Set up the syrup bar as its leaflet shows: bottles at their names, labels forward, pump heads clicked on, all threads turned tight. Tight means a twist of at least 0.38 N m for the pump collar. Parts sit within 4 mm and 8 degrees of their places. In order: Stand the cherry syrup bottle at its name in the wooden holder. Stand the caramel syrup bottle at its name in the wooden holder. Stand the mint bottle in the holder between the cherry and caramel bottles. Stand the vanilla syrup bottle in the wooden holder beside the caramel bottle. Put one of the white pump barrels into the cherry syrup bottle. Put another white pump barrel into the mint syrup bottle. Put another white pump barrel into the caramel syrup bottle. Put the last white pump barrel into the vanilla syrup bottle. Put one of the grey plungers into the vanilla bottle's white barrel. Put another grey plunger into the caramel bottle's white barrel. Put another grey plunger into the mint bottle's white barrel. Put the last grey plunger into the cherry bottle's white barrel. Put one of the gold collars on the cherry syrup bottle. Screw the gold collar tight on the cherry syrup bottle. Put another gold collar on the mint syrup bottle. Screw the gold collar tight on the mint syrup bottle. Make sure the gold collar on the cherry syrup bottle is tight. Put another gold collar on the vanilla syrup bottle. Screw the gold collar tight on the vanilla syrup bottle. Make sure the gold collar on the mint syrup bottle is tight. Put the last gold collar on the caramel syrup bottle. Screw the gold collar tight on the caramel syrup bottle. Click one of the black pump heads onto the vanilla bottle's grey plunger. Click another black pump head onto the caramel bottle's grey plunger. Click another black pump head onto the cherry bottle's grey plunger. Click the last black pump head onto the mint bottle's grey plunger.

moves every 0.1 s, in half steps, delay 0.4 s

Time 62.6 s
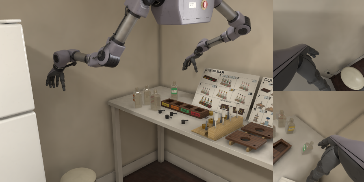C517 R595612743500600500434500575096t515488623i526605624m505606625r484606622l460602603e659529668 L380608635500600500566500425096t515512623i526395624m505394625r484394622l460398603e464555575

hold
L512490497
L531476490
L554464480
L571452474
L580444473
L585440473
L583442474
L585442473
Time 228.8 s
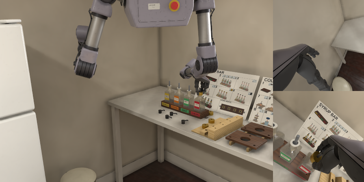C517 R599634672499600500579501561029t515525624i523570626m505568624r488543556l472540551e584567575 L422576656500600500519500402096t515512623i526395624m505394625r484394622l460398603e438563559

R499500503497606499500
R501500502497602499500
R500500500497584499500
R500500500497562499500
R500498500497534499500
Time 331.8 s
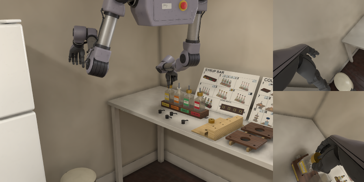C517 R554635722500600500531500595033t515522625i522569625m505570626r489540566l473538559e572568624 L412576650500600500544500410096t515512623i526395624m505394625r484394622l460398603e452563561

R501500502500608500500l500500498
R501500502498606499500t504534486i499482495r500500497l500500498
R500498500498592499500t504535486l500500498
R502498499498572499500
R501498498498562499500t507534486i499484495r500501498l500501498
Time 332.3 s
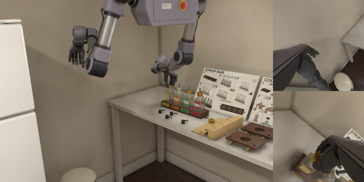C517 R554635723499600500577500564029t515526624i522569625m505570625r489540562l473538556e563566632 L412576650500600500544500410096t515512623i526395624m505394625r484394622l460398603e452563561

R502498499498556501500
R501500498498552501500t511533488i499486496m500481493r500501498l500501498
R501500498498548501500t512532488i499487496m500482493r500501499l500501499
R499498496498544501500t514532488r500501499l500501499
R499498496498538501500t515531489i499488496r500501499l500501499
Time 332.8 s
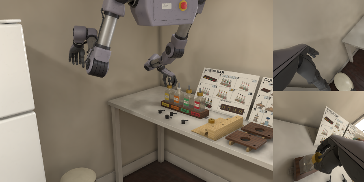C517 R554635723500600501599500488029t510525624i522567625m505570625r488541558l473538553e553558655 L412576650500600500544500410096t515512623i526395624m505394625r484394622l460398603e452563561

R499500496498526501500t516530490i499489497m500483494r500501499
Rt517530490
Rt518530490
hold
R497498497t512523494i499492498m500487496
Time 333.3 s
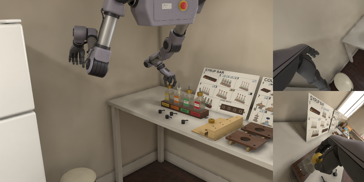C517 R555635723500600500589500454028t507525623i522567624m505570625r488542556l472540551e552552665 L412576650500600500544500410096t515512623i526395624m505394625r484394622l460398603e452563561

Rt502508499i500497499m500496499
R498498499500502500500t497500500i500499500m500501500
R498498499500498500500t498500500i500501500
R498498499501492502500t500500499m500501500
R499498498501476502500i500501500
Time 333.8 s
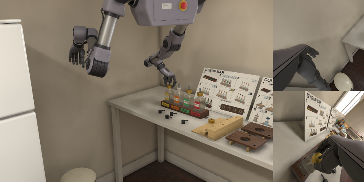C517 R554635723500600500587500451030t509524624i522567625m505571626r488543556l472540551e552552665 L412576650500600500544500410096t515512623i526395624m505394625r484394622l460398603e452563561

R499500498500458500500t501498500i500503500m500503500
R499500498500440500500t503493500i501507500m500506500r500499503l500499502
R500500500500432500500t505490500i501511500m500508499r500499505l501498505
R500500500500456500500t505494500i501508500m500505499r500499505l501498507
R500500500502482499500t504498501i500503501m500501500r500499506
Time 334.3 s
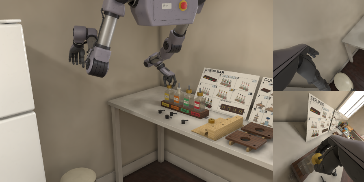C517 R554634723500600500593500462034t508522623i522569625m505572626r488543555l472540551e552554662 L412576650500600500544500410096t515512623i526395624m505394625r484394622l460398603e452563561

Ri500499500r500499505l500500504
Rt502501500r500499504
R500500500500500500500t501503500i500498500m500498500
R499502502500490500500t501503500i500499500
R498502501500482500500t501510499i500495500m500495499r500500499l500500499
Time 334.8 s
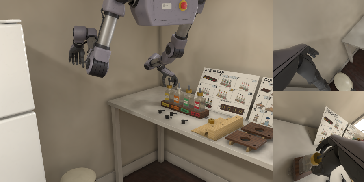C517 R554634723500600500600500499051t514514624i523580626m505580625r489541563l473538558e554560650 L412576650500600500544500410096t515512623i526395624m505394625r484394622l460398603e452563561

R499502498500478500500t500501500i500499500m500499500r500500501l500500501
R500502500500480500500
R500500500500488500500m500501500l500500501
hold
hold
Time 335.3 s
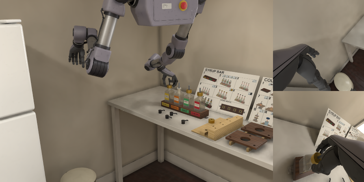C517 R554634723500600500600500507040t515521624i523575625m505576625r489540565l473538559e555561648 L412576650500600500544500410096t515512623i526395624m505394625r484394622l460398603e452563561

hold
Rt500504500i500496500m500497500
Rt500507500i499493500m500493500
Rt500510500i499490500m500490500
R500500500500502500500t500504500i500495500m500495500
R500500500500508500500t500501500i500499500m500501500
R500500500500514500500t501515496i499493498m500495498r500500498l500500498
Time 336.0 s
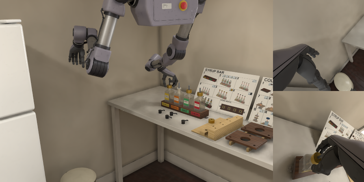C517 R554634723500600500599500514040t515519624i523574625m505575625r489540566l473538560e556562646 L412576650500600500544500410096t515512623i526395624m505394625r484394622l460398603e452563561

R500500500500530500500t503529491i499486496m500487495r500500497
R500500500500544500500t505537485i498480493m500482492l500500497
R501500502500542500500m500482493r500500497
R500500500500534500500t509536486i498480494m500481493r500500497l500500498
R501500498498536501500t512536485l500500498
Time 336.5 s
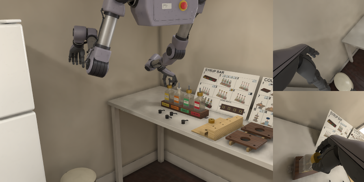C517 R554635722500600500600500507031t514524624i523570626m505570625r489540565l473538559e555560649 L412576650500600500544500410096t515512623i526395624m505394625r484394622l460398603e452563561

R499500498498542501500t514537485m500480492r500500497l500500498
R499500496498544501500t514536486i499484495m500481492l500500498
R498500494498540501500t515534488i499486496m500481493r500501497l500501498
R496500493498526501500t516531489i499488496m500482493r500501497l500501498
R496500493t517529490i499490497m500483494l500501498
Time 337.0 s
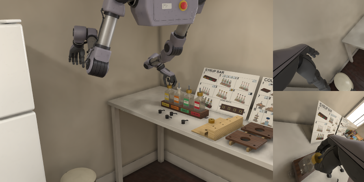C517 R554635723500600500596500472029t508525624i522567625m505570625r489540561l473538555e552555660 L412576650500600500544500410096t515512623i526395624m505394625r484394622l460398603e452563561

Rt518528491i499491497m500484494r500501498l500501498
Rt518526492
Rm500485495r500501499l500501499
R496500495t509516496i499494498m500491497
Rt501503500i500499500m500498500r500500501
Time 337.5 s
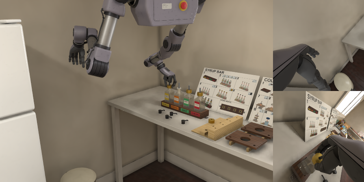C517 R555634723500600500588500453029t509525624i522566625m505571625r488542556l473539552e552552665 L412576650500600500544500410096t515512623i526395624m505394625r484394622l460398603e452563561

R497498497t499500500i500499500m500501500r500499501l500499501
R497498497500500500500t499500500i500501500
R497498497500490500500t500500499m500501500
R497500497500470500500i500501500m500501500
R499500498500452500500t500497500i500503500m500504500
R501502498500436500500t502492500i501508500m500507500r500499504l500499503
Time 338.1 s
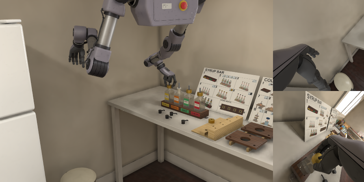C517 R554634723500600500588500452032t511522624i522568625m505572626r488542556l472540551e552552665 L412576650500600500544500410096t515512623i526395624m505394625r484394622l460398603e452563561

R500500500500436500500t503491500i501511499m500508499r500499505l500499505
R500500500500462500500t504495500i501507500m500504499r500499506
Rt502499500i500502500r500499505l500499504
Rt501501500m500498500r500500504
Rr500500503l500500502
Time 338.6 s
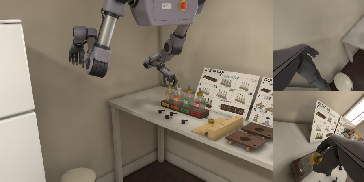C517 R554634723500600500598500482040t511519624i523572625m505576626r488541557l473539553e553558655 L412576650500600500544500410096t515512623i526395624m505394625r484394622l460398603e452563561

R499492498t501501500
R500472500
R500450500
R500430500500498500500
R512428486500494500500
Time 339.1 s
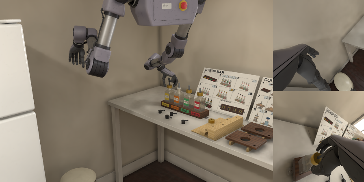C517 R554634723500600499600500498049t514514624i523579625m505579625r489540565l473537559e554560650 L412576650500600500544500410096t515512623i526395624m505394625r484394622l460398603e452563561

R537450457500486500500
R562476429500480500500
R571494418500476500500
R573500417499474498500
R575502416499472498500
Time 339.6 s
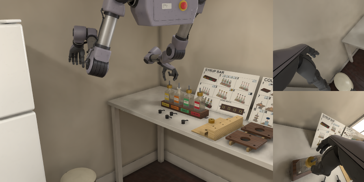C517 R556619721500600500600500502049t515515624i523579625m505579625r489540566l473538559e558564641 L412576650500600500544500410096t515512623i526395624m505394625r484394622l460398603e451563561

R573502419500474500500
R568502427500478500500
R553506442499484498500
R529518466500490500500
R514522483500494500500
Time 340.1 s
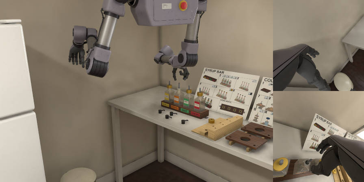C517 R574618700500600500597500524049t515515624i523579625m505579625r489540566l473538559e574567612 L412576650500600500544500410096t515512623i526395624m505394625r484394622l460398603e451563561

R505514494
R500504500
hold
hold
R500518500t500503500i500498500m500498500
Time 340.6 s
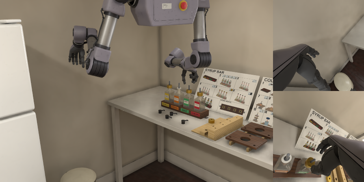C517 R584621689500600500594500535049t515515624i523579625m505579625r489540566l473538559e583565601 L412576650500600500544500410096t515512623i526395624m505394625r484394622l460398603e452563561

R498536501t500506500i500497500
R498546501t500501500i500499500m500499500
R498546501t500504500i500498500m500498500
R500542500t500499500i500500501m500499500
R500534500i500500501
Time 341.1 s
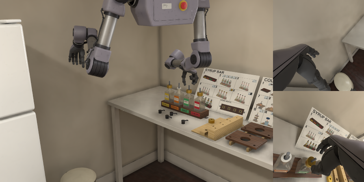C517 R584624689500600500594500535046t515516624i523578625m505577625r489540566l473538559e583566602 L412576650500600500544500410096t515512623i526395624m505394625r484394622l460398603e452563561

R500520500i500501500m500501500
Ri500500499
hold
hold
Rt500501500i500499500m500499500
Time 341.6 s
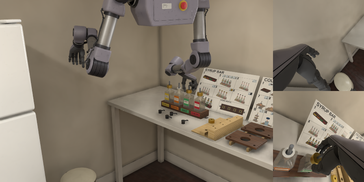C517 R584634689500600500594500535043t515518624i523576626m505576625r489540566l473538559e582566604 L412576650500600500544500410096t515512623i526395624m505394625r484394622l460398603e452563561

Rt500505500i500495500m500495500
R502500499500502500500t500508500i499492500m500492500
R500500500500504500500t500510500i499490500m500490500
R500500500500508500500t500503500i500499500m500499500
R500500500500514500500t501517496i500495499m500495498r500500498l500500498
R500502500500530500500t503530489i499488496m500489494r500500497
R500500500500544500500t504535486i499484495m500484493l500500497
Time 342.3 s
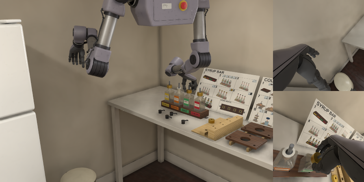C517 R584634689500600500594500534033t515522624i523570625m505570625r489540566l473538559e582566604 L412576650500600500544500410096t515512623i526395624m505394625r484394622l460398603e452563561

R500500500500542500500t505532487i499484495r500500497
R502500499499532498500t507534487i498481495m500480493r500500497l500500498
R502500499498534499500l500500498
R501500498498542501500t511535486i499483495r500500497l500500498
R501500498500544500500
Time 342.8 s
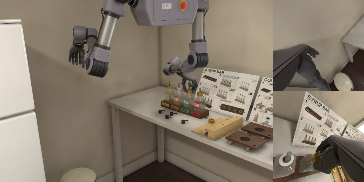C517 R584635689500600501600500507029t511526623i522569625m505571625r489540563l473538556e580567610 L412576650500600500544500410096t515512623i526395624m505394625r484394622l460398603e452563561

R499500496500540500500t516534487i499486496r500501497l500501498
R499500496498526501500t518533488i499487496m500481493l500501498
Rt520532488i499488496r500501498
Rt520531489i499489496m500482493r500501499l500501498
Rt520530489r500501499
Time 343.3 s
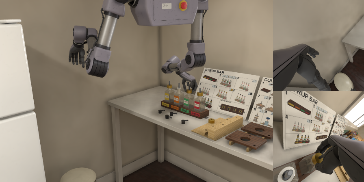C517 R584634690500600501597500475028t505526623i522566625m505571625r488540558l473538554e579568619 L412576650500600500544500410096t515512623i526395624m505394625r484394622l460398603e452563561

Rt513523494i499492498m500486496
Rt504508499i500497500m500495499l500500501
R498498494t498500500i500500501m500499500r500499501l500499501
R498498494500500500500i500501500m500500499
R498500494500494500500t497500499m500500499
R499500498500476500500t499500499i500502499m500501499
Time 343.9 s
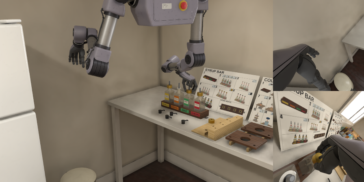C517 R584634690500600500596500472029t509525624i522567625m505572625r488542556l472540551e579568620 L412576650500600500544500410096t515512623i526395624m505394625r484394622l460398603e452563561

R500500500500456500500t499498499i500504500m500502500
R500500500500438500500t502493500i501508500m500506500r500500502l500500502
R499500498500434500500t505491500i501510500m500508500r500499505l500499505
R500500500500456500500t506494501i501509500m500505500r500499506
Rt505498501i500503501m500501500r500499506l500499505
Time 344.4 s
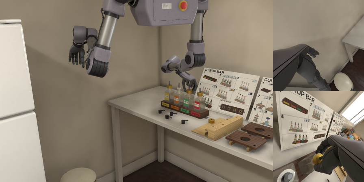C517 R584634689500600500598500478033t507523624i522568625m505574625r488541557l473539552e579568618 L412576650500600500544500410096t515512623i526395624m505394625r484394622l460398603e452563561

Rm500498500
hold
R499496498t501498500i500502500m500501500r500500501l500500501
R500476500t501496500i500504500m500503500
R500454500500498500500
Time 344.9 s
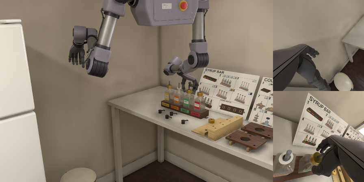C517 R584634689500600499598500519051t513514624i523580625m505581625r489540563l473538557e581567608 L412576650500600500544500410096t515512623i526395624m505394625r484394622l460398603e452563561

R499432496500490500500t500498500
R497426484500478500500
R495454451500450500500
R496494418500424500500
R502524405500412500500
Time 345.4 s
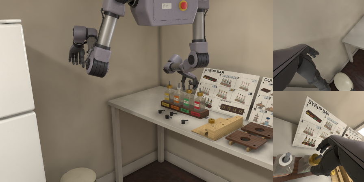C517 R584628689500600500598500520056t515512624i524582626m505582625r489540566l473537559e581566605 L412576650500600500544500410096t515512623i526395624m505394625r484394622l460398603e452563561

R509532414500406500500
R516536422501404502500
R521542425501404502500
R528546433501406502500
R530548441501408502500
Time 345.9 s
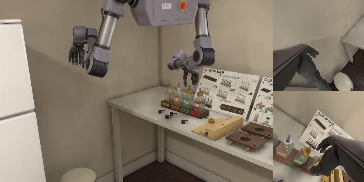C517 R583621675500600499577500564056t515511624i524582626m505582625r489540566l473537559e585558582 L412576649500600500544500410096t515512623i526395624m505394625r484394622l460398603e452563561

R530542453501424504500
R525534465499440502500
R523532472499448502500
R522530476501450502500
R525530478500452500500
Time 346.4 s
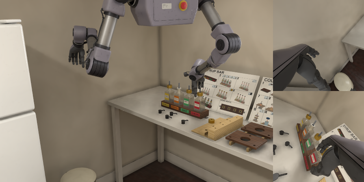C517 R590633656501600500496500600056t515511624i524582626m505582625r489540566l473537559e614539568 L412576650500600500544500410096t515512623i526395624m505394625r484394622l460398603e452563561

R523530480500454500500
R521530481500452500500
R525530480498450501500
R527532479498450499500
R531536478498446499500
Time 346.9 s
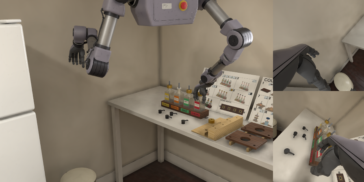C517 R595641650500600500456500590056t515511624i524582626m505582625r489540566l473537559e622537572 L412576650500600500544500410096t515512623i526395624m505394625r484394622l460398603e452563561

R533538477498446501500
R541544477498440501500
R549550476498434501500
R540550481499442502500
R520542492499464502500
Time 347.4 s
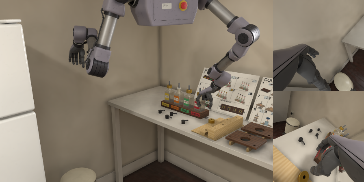C517 R602649644501600501422500562056t515511624i524582626m505582625r489540566l473537559e636535586 L412576650500600500544500410096t515512623i526395624m505394625r484394622l460398603e452563561

R507528496496482501500
hold
R501502498498498499500
hold
hold
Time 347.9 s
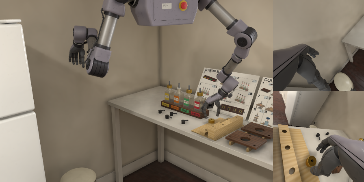C517 R611661640500600501402499519056t515511624i524582626m505582625r489540566l473537559e639540601 L412576650500600500544500410096t515512623i526395624m505394625r484394622l460398603e452563561

R500516500t500501500
R501532502t500505500i500496500m500496500
R499534502m500495500
R500528500t500505500i500495500m500495500
R500516500t500504500i500495500m500495500
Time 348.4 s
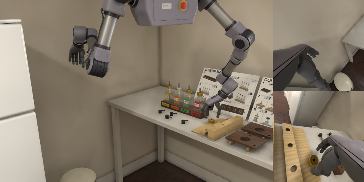C517 R611663639500600500401500516056t515511624i524582626m505582625r489540566l473537559e636543602 L412576650500600500544500410096t515512623i526395624m505394625r484394622l460398603e452563561

Rt500504500i499494500m500495500
Rt500504500i499494500m500495500
Rt500504500i499494500m500495500
Rt500504500i499494500m500495500
Rt500504500i499493500m500495500
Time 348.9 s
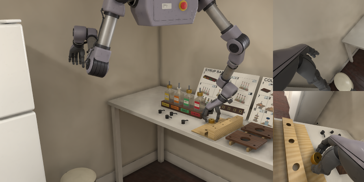C517 R611669639500600500401500516043t515518624i523576626m505576625r489540566l473537559e632548605 L412576650500600500544500410096t515512623i526395624m505394625r484394622l460398603e452563561

Rt500499500i500499499m500495500
Rt500502500i500497499m500499500
Rt501514497i499492498m500497498r500500499l500500499
Rt502525494i499487497m500492497r500500497l500500497
Rt503531490i499484495m500488495
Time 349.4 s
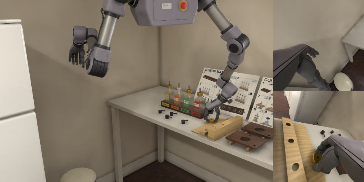C517 R611669639500600500401500516033t515521625i522569626m505569625r489540566l473537559e632548605 L412576650500600500544500410096t515512623i526395624m505394625r484394622l460398603e452563561

Rr500500497l500500497
R500496500i499482495m500487495r500500497l500500498
R499474502500496500500t503521495i499486497m500491497l500500498
R496448507500490500500t503520495r500500497l500500498
R489426520500484500500r500501497l500501498
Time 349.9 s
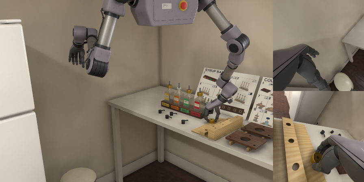C517 R611669639500600500401500516030t514523624i522568626m505567625r489540563l473537557e632548605 L412576650500600500544500410096t515512623i526395624m505394625r484394622l460398603e452563561

R479412534500476500500t503524494i499485496m500490497l500501498
R471406542500472500500t503527492i499484495m500489496r500501498l500501498
R470406547501468502500t503530490i499483494m500488495r500501498
R469410547501468502500l500501499
R470412551500466500500r500501499
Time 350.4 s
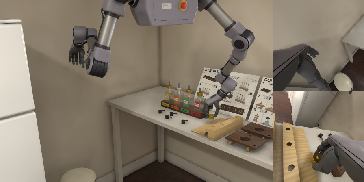C517 R610660641500600500400500509030t515523624i522568626m505567625r489540559l473538554e638541603 L412576650500600500544500410096t515512623i526395624m505394625r484394622l460398603e452563561

R465414555500464500500t504529491r500501499l500501499
R463420557500464500500
R459432565500464500500
R454444575500464500500
R448458583499464502500
